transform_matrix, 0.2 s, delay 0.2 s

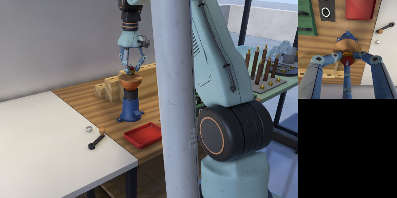R 515 -131 215, 0 0 -100, 45 89 0, 31, tips 0 -23 146, 21 12 146, -21 11 146. Base. Camera -306 468 552, 69 -59 -42, -64 -77 3
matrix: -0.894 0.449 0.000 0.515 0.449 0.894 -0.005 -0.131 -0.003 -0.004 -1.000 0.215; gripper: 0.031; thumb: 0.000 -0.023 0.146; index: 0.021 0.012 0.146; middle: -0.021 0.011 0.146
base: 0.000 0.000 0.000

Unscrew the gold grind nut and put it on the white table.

matrix: -0.888 0.459 0.001 0.515 0.459 0.888 -0.005 -0.130 -0.003 -0.004 -1.000 0.235; gripper: 0.017; thumb: 0.000 -0.012 0.141; index: 0.009 0.007 0.141; middle: -0.008 0.004 0.140
